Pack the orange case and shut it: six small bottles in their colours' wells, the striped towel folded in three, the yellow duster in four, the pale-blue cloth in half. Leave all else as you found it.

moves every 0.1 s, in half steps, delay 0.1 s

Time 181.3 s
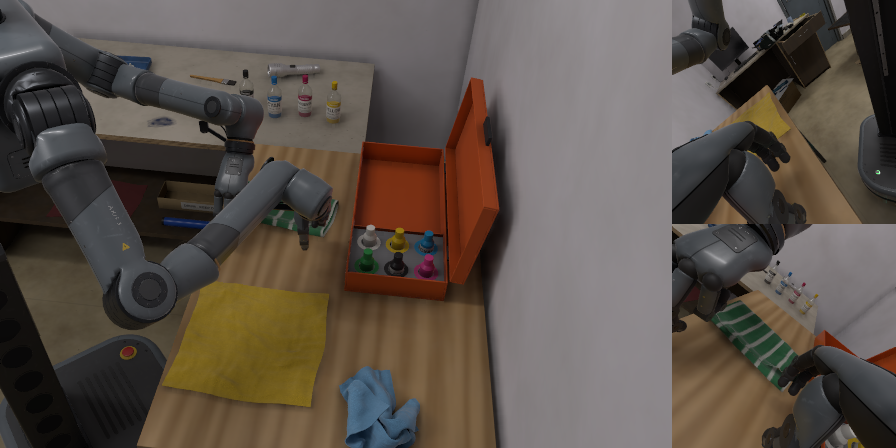C543 R497741499500600500513500599052t517512623i527581624m506581625r487540566e435691410 L453743517500600500513500599052t517488623i527419625m506419625r487459567e379695578

hold
R500498500
hold
R498496492 L506496503500494500500
R496492484 L516494507500484500500
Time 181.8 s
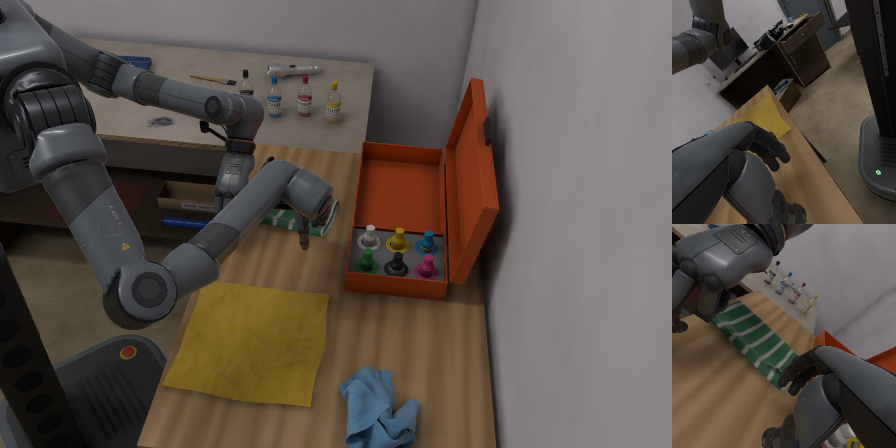C543 R497740498500600500513500599052t517512623i527581624m506581625r487540566e435691410 L453743517500600500513500599052t517488623i527419625m506419625r487459567e379695578

R493488476 L526490513500476500500
R491484468 L530488517500470500500
R492482465 L534486520500466500500
R491482464 L534488520502466499500
R489482465 L536488519502466499500
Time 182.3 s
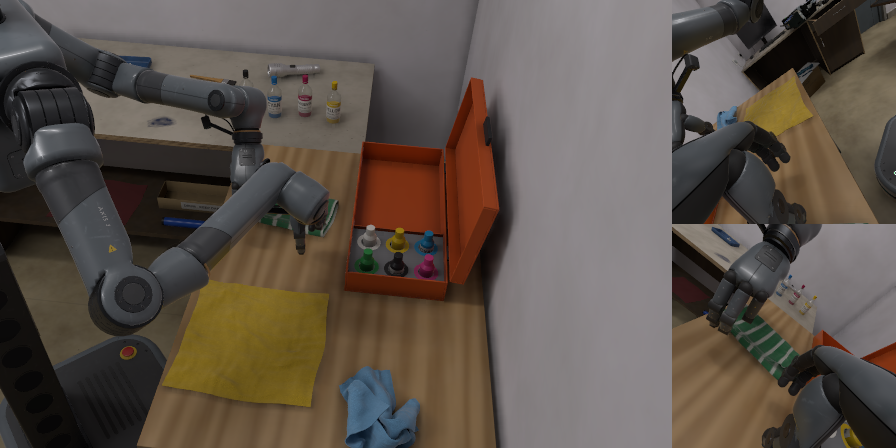C543 R495736491500600500513500599052t517512623i527581624m506581625r487540566e432688404 L461740521500600500487500599052t517488623i527419625m506419625r487459567e379695578

R490484466 L536488519500466500500e504488511
R490484466 L537488516500466500500e508482518
R491486464 L537490516500466500500e506488510
R488486463 L537492513500466500500
R486486464500504500500 L539494512500466500500
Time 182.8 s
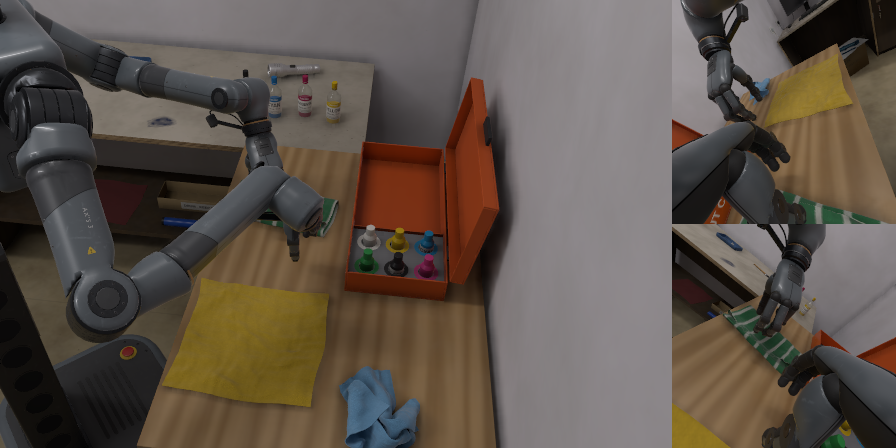C543 R492732481500600500513500599052t517512623i527581624m506581625r487540566e426684398 L471737525499600500456500590052t517488623i527419625m506419625r487459567e380693581

R486488464500506500500 L538496511502468499500e511492499
R486490464498508501500 L541498511502466499500e515484505
R484490463498510501500 L543500510499466498500e515488498
R484492463500510500500 L543502508499466498500
R484492463500510500500 L542504506502466499500
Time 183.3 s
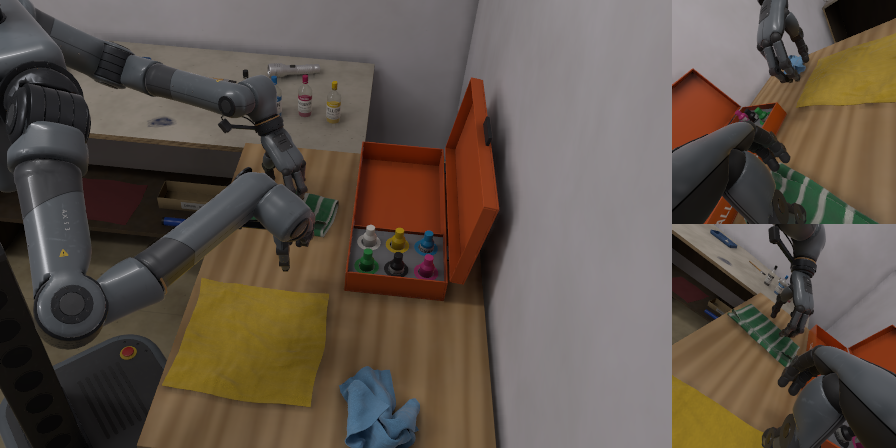C543 R488729471500600500520500598052t517512623i527581624m506581625r487540566e417681393 L482736528500600499430500571052t517488623i527419625m506419625r487459567e383690580

R483492462500510500500 L542504506502466499500
R483492462498508501500 L542504506500468500500
R484494463498508501500 L542502506500468500500
R485494465500510500500 L544504505502466499500
R485492465500510500500 L542504506502466499500
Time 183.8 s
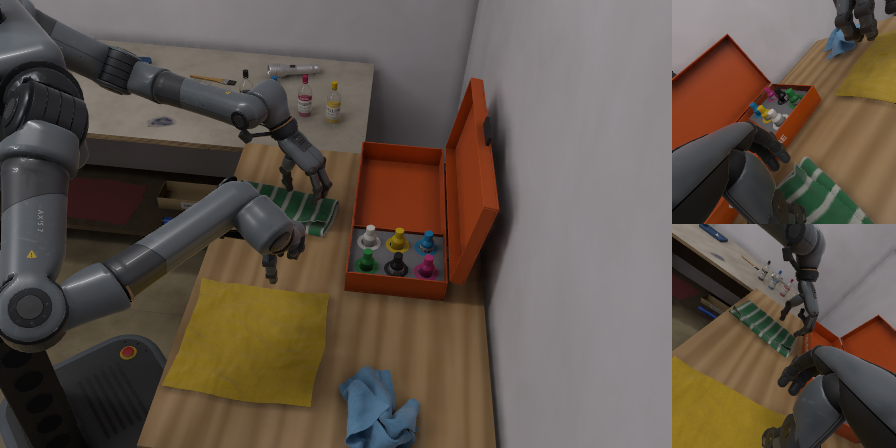C543 R484727461500600500529500596052t517512623i527581624m506581625r487540566e405679390 L494737530499600500411499546052t517488623i527419625m506419625r487459567e389690573

R486492471500506500500 L534502504501474497500
R490496478500504500500 L523502503501482497500
R494498490 L511502503500490500500
R498500497498502501500
R500500500
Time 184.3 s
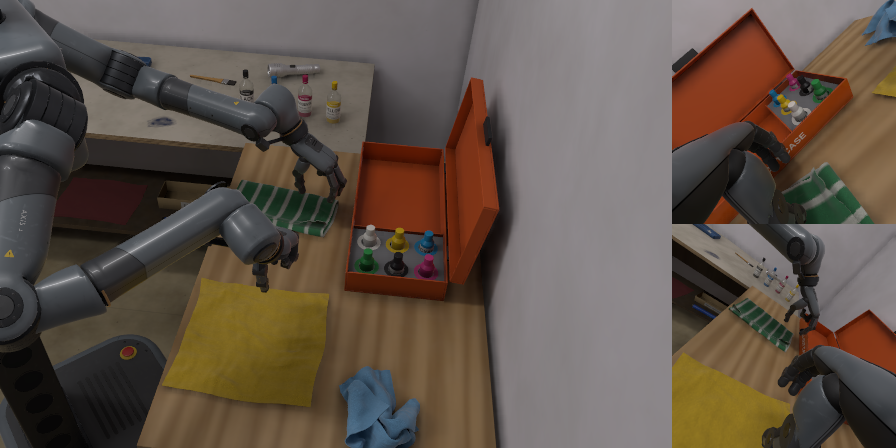C543 R481726455500600500533500594052t517512623i527581624m506581625r487540566e397678389 L501738531500600500404500529052t517488623i527419625m506419625r487459567e393688566

hold
hold
R499500503 L499500503
R500500504 L500500504 B500500499
L499500503500498500500 B500500497
R501500502500498500500 L499500503 B500500496
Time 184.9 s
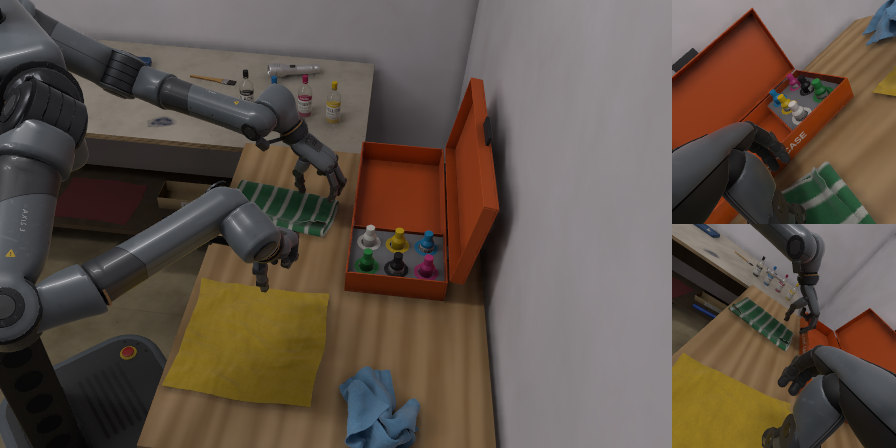C543 R481726455500600500534500594052t517512623i527581624m506581625r487540566e398678389 L501738531500600500404500529052t517488623i527419625m506419625r487459567e393688566

R501500502 L499500503 B500500495
R500500504 L498500505 B500500494
R501500506 L498500508500498500500 B500500492
R501498511500498500500 L495500512 B500500491
R502498512500496500500 L496500514500498500500 B500500491
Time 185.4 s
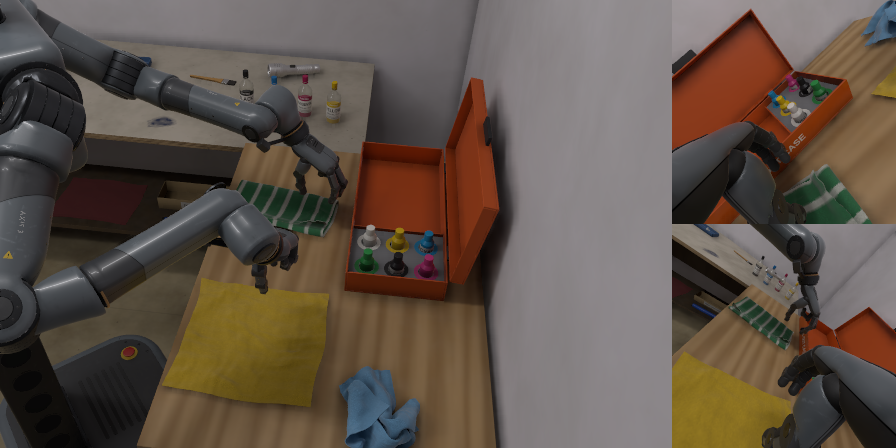C543 R481726454500600500535500594052t517512623i527581624m506581625r487540566e397678388 L502738530500600500404500529052t517488623i527419625m506419625r487459567e394689566

R503500514500496500500 L495500516500496500500 B500500491
R505500518500496500500 L495500519500496500500 B500500490
R505500518502496499500 L493500520500496500500 B500500489
R504500519502496499500 L494500522500496500500 B500500488
R504500519500496500500 L494500522500496500500 B500500487
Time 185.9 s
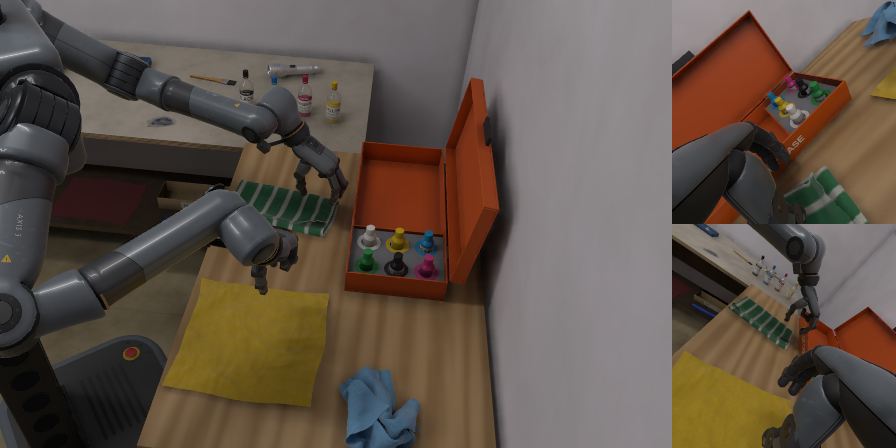C543 R481726453500600500535500594052t517512623i527581624m506581625r487540566e397678387 L502738529500600500405500530052t517488623i527419625m506419625r487459567e394690567

R505500520500496500500 L492500523500496500500 B500500486
R507500524500494500500 L492500527500494500500 B500500485
R507500524500494500500 L491500528500494500500 B500500484
R508498526500494500500 L492500530500494500500 B500500483
R507500528500494500500 L491500533500494500500 B500500482
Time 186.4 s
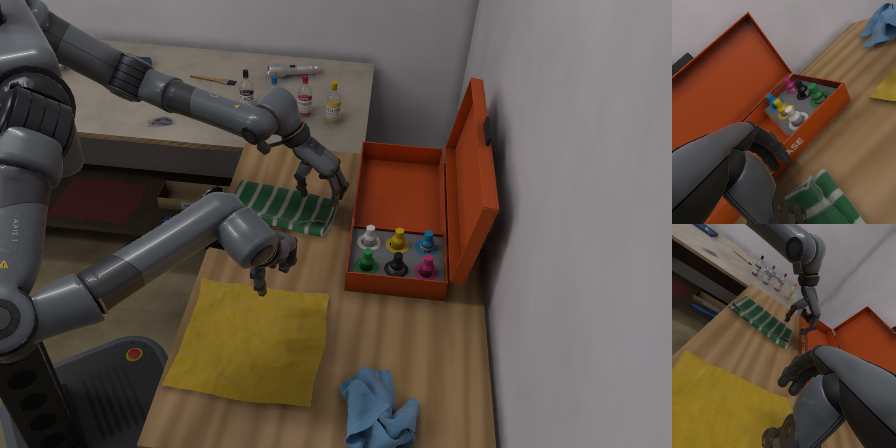C543 R480726452500600500535500594052t517512623i527581624m506581625r487540566e397679385 L502738528500600500405500530052t517488623i527419625m506419625r487459567e395692569

R508498530500494500500 L490498535500494500500 B500500482
R508500530500494500500 L488500536500494500500 B500500482
R509500532500492500500 L488500536500492500500 B500500481
R508500535502492499500 L489500538501492502500 B500500480
R508498535502492499500 L490500540501492502500 B500500479
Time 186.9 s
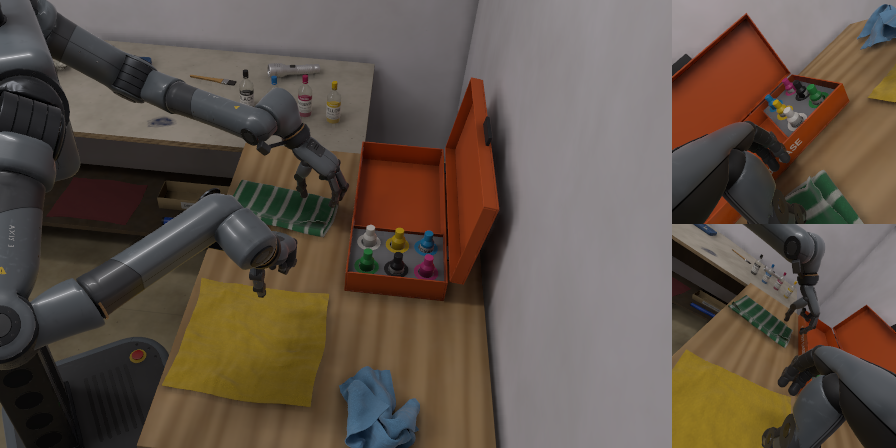C543 R480726452500600500536500593052t517512623i527581624m506581625r487540566e398680383 L502738527500600499405500531052t517488623i527419625m506419625r487459567e397694571

R510498534500492500500 L489500541500492500500 B500500479
R509500536500492500500 L487500542500492500500 B500500478
R508500539500492500500 L488500544500492500500 B500500478
R510500538500492500500 L487500546500492500500 B500500477
R511500540500490500500 L487500546500492500500 B500500477
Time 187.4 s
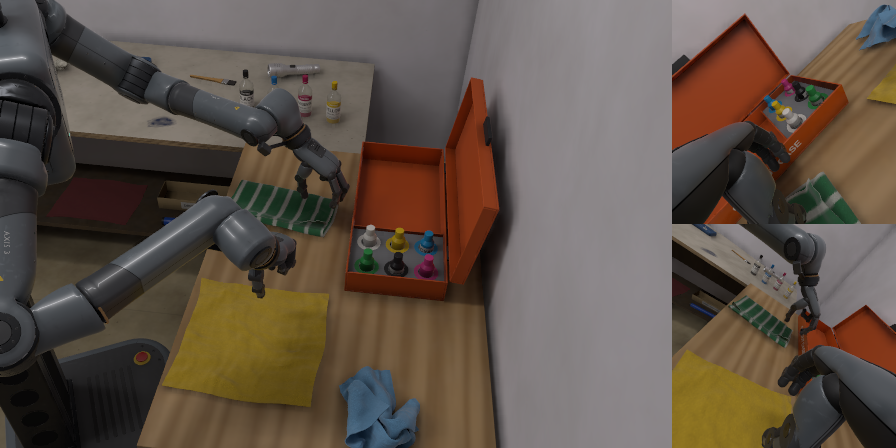C543 R480726451500600500536500593052t517512623i527581624m506581625r487540566e398681381 L502738526500600500405500531052t517488623i527419625m506419625r487459567e398696573

R511500540500490500500 L487500546500490500500e479502528 B500500476
R511498540502492499500 L487500546500490500500 B500500476
R510498542502492499500 L485500547501490502500 B500500476
R511500544500490500500 L485500550501490502500 B500500476
R511500544500490500500 L487500551500490500500 B500500475
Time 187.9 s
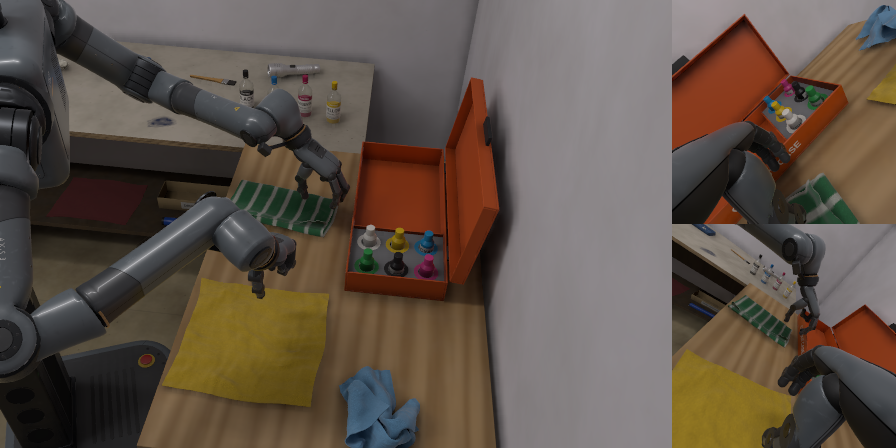C543 R480726451500600500537500593052t517512623i527581624m506581625r487540566e399683380 L502738526500600500405500531052t517488623i527419625m506419625r487459567e400697576

R513498543500490500500 L487500551500492500500 B500500475
R512498541500490500500 L486500552500492500500 B500500475
R511500544502490499500 L485500550500490500500 B500500475
R512500546502490499500 L486500552500490500500 B500500475
R511498544500490500500 L486500552500490500500 B500500475
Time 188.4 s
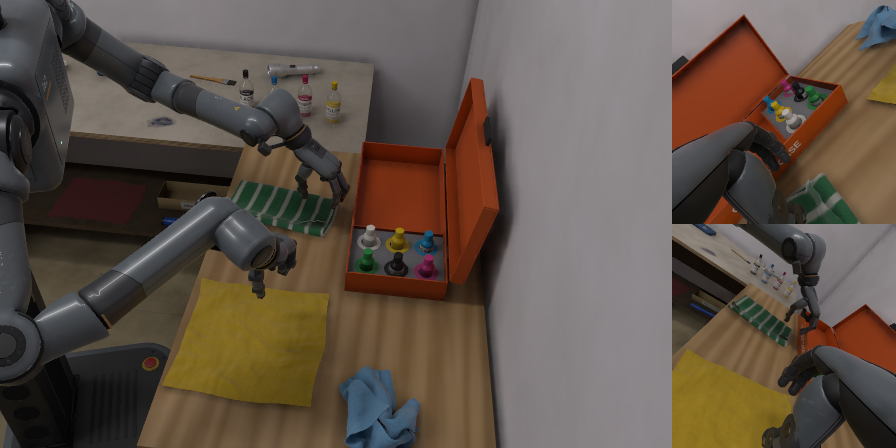C543 R480726451500600500537500593052t517512623i527581624m506581625r487540566e399686380 L503738526500600499405500532052t517488623i527419625m506419625r487459567e402698579

R511498544500490500500 L486500552500490500500 B500500475
R511500544500490500500 L486500552501490502500 B500500474
R511500544499490498500 L484500553503490501500 B500500474
R511500544501490497500 L485498550502490499500 B500500475
R512498546502490499500 L484500553500488500500 B500500476
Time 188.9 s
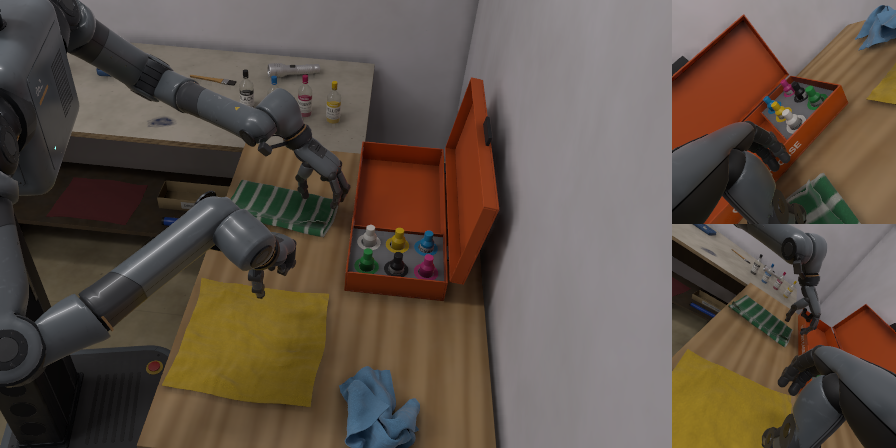C543 R480726451500600499537501593052t517512623i527581624m506581625r487540566e399688381 L503738526500600500405500532052t517488623i527419625m506419625r487459567e403698581

R512498546500490500500 L487500554500490500500 B500500476
R512500546500490500500 L486500552500490500500e476494530 B500500476
R513500543500490500500 L486500552500490500500 B500500476
R512500541500490500500 L485500547500490500500 B500500476
R509498541500490500500 L485500547500490500500 B500500476
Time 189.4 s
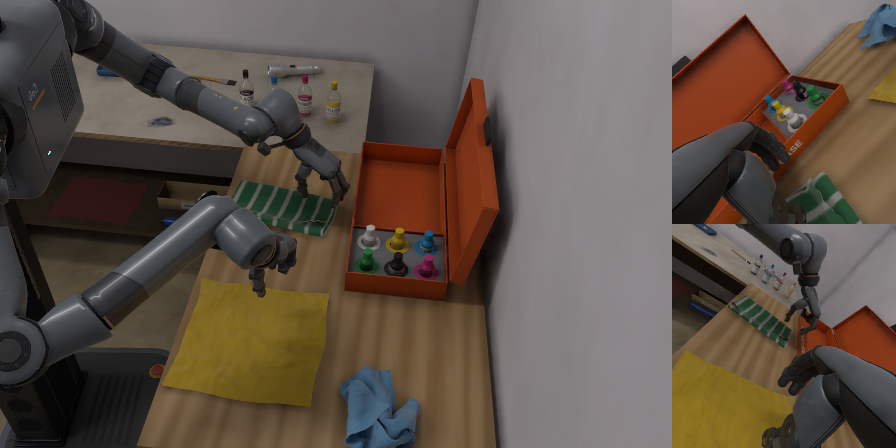C543 R480726451500600500536500593052t517512623i527581624m506581625r487540566e399690383 L502738526500600500405500531052t517488623i527419625m506419625r487459567e404698584

R509500541500490500500 L486500549501490502500 B500500477
R512500541502490499500 L486500549501492502500 B500500478
R512500541502492499500 L486500549500492500500 B500500478
R510498542500492500500 L487500546500490500500 B500500478
R510498538500492500500 L486498545500490500500 B500500479
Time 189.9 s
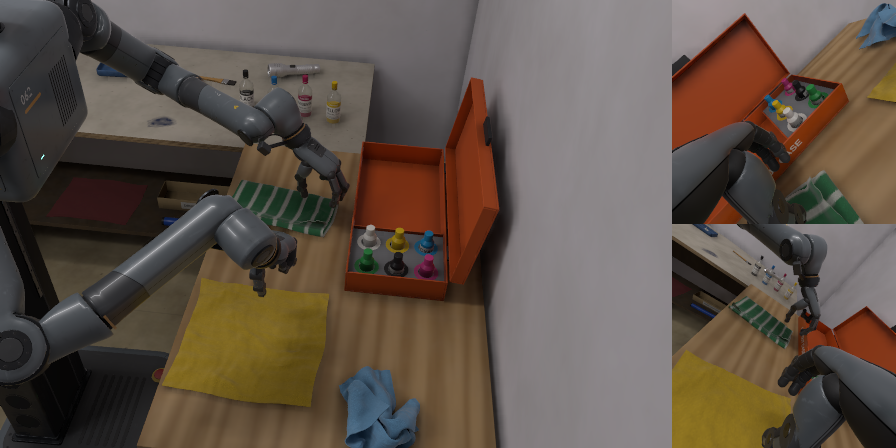C543 R480726452500600500536500593052t517512623i527581624m506581625r487540566e398691385 L502738527500600500405500531052t517488623i527419625m506419625r487459567e405697587

R510498538500490500500 L488500544500492500500 B500500480
R510500538500490500500 L488500544500492500500 B500500481
R509500536500492500500 L488500544500492500500 B500500481
R508500535499494498500 L489500541500492500500 B500500482
R508500535501492497500 L488500536500492500500 B500500482
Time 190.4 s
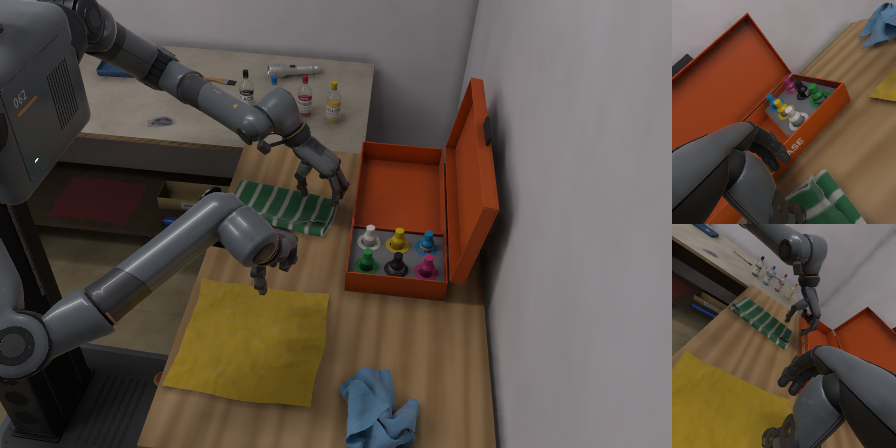C543 R481726452499600500535500594052t517512623i527581624m506581625r487540566e398692387 L502738528500600500405500530052t517488623i527419625m506419625r487459567e405695588

R509500532502492499500 L488500536500492500500 B500500483
R508500530500492500500 L488500536501494502500 B500500484
R508498530500494500500 L490498535501494502500 B500500485
R508500530500494500500 L490500535500494500500 B500500486
R507500528500494500500 L491500533500494500500 B500500486
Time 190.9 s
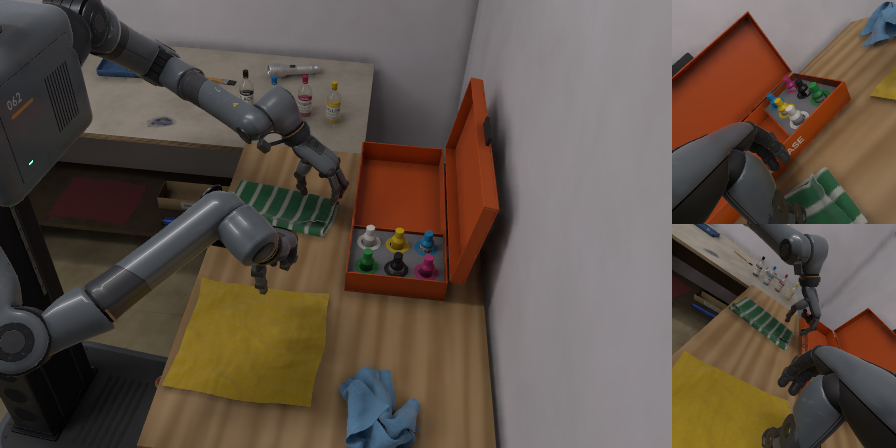C543 R481726453500600500535500594052t517512623i527581624m506581625r487540566e398692389 L502738528500600500405500530052t517488623i527419625m506419625r487459567e406693590

R505498525500494500500 L491500528500494500500 B500500487
R506498522500494500500 L491500526502494499500 B500500488
R506500522 L491500526502494499500 B500500489
R506500522500496500500 L494500526500494500500e487488514 B500500490
R505498520500494500500 L495498524 B500500491
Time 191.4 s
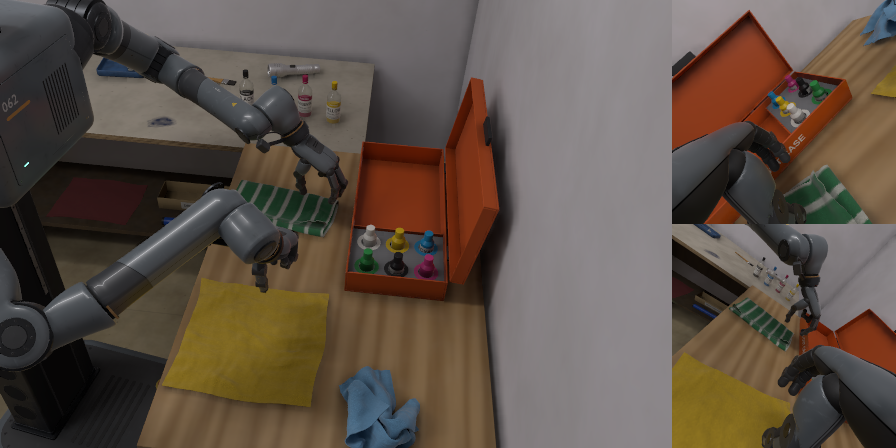C543 R481726454500600500534500594052t517512623i527581624m506581625r487540566e398691390 L501738529500600500404500529052t517488623i527419625m506419625r487459567e405692591

R504500519 L493500520500496500500 B500500492
R504502516500496500500 L493500520 B500500493
R503500514 L494500517500496500500 B500500494
R502498512502498499500 L496500514 B500500495
R502498512502498499500 L495500512500498500500 B500500496
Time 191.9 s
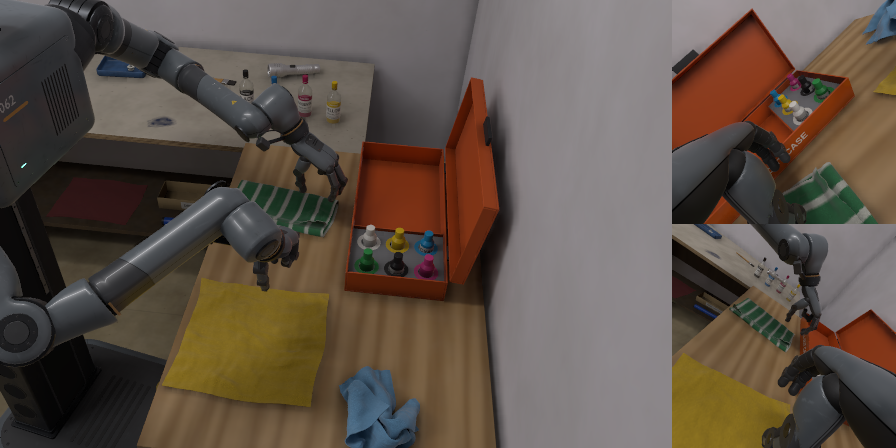C543 R481726455500600500533500594052t517512623i527581624m506581625r487540566e398691392 L501738531500600500404500528052t517488623i527419625m506419625r487459567e405689592

R503500510500498500500 L497500511500498500500 B500500497
R502500508 L498500508
R500500504500498500500 L498500508500498500500
R500500504
L498500504
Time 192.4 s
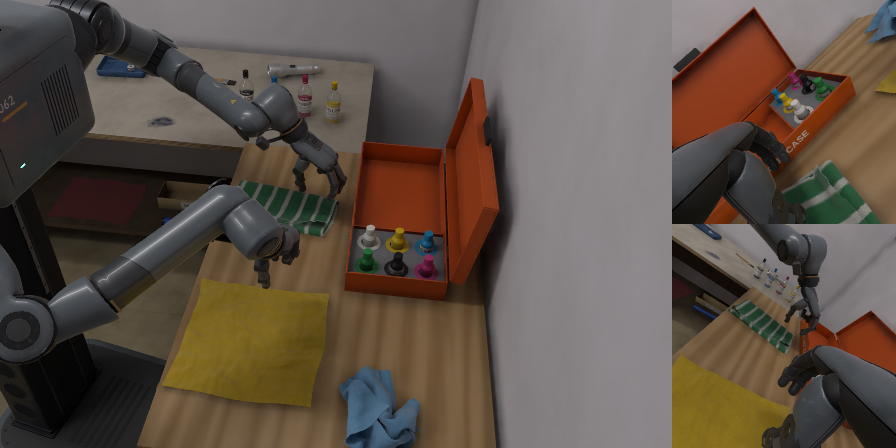C543 R481726456500600500533500595052t517512623i527581624m506581625r487540566e399691393 L501738532500600500404500528052t517488623i527419625m506419625r487459567e404689593

hold
hold
L502506499501500502500i500499500m500499500
L504514500t500501500
L509524500500500504500i500499500
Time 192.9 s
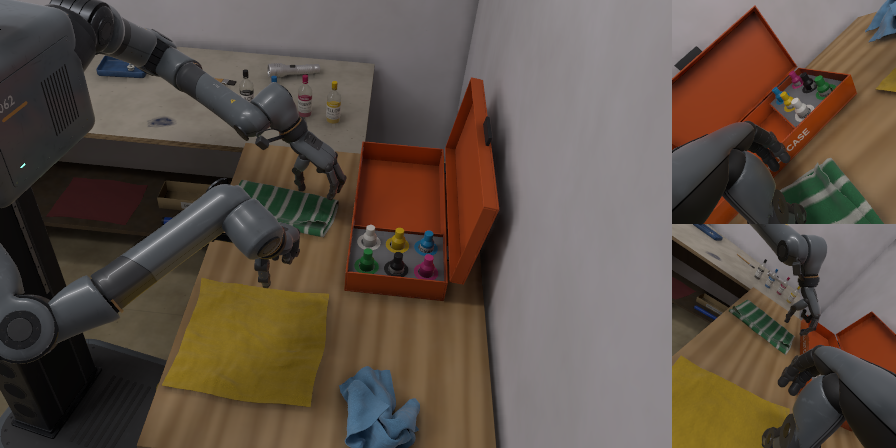C543 R482726457500600500532500595052t517512623i527581624m506581625r487540566e399691393 L501738533500600500404500527053t517488623i527419625m506419625r487459567e404689593

L512528498501500506500m500499500
L512530498501500506500
L511532499503500505500
L508528498502500503500
L505526497502500503500
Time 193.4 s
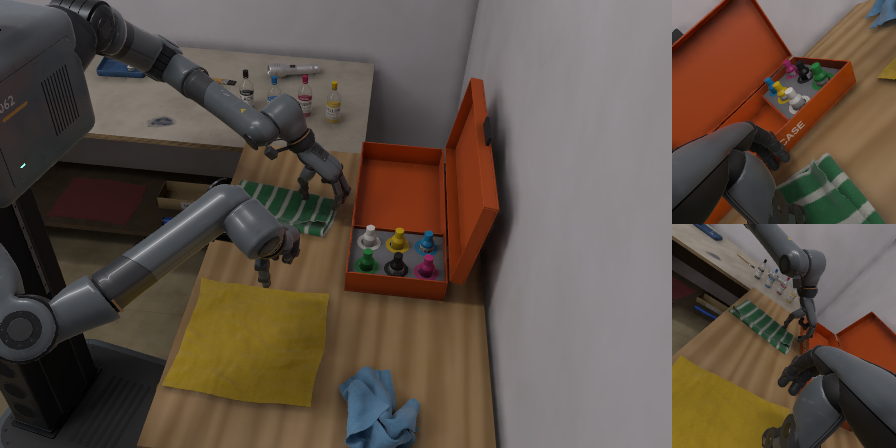C543 R482726457500600500532500595052t517512623i527581624m506581625r487540566e399691393 L503746533495600501404495527054t517489623i527418625m506418625r487459567e408691590

L502524499
L500522500
L500518500
L500512500
hold
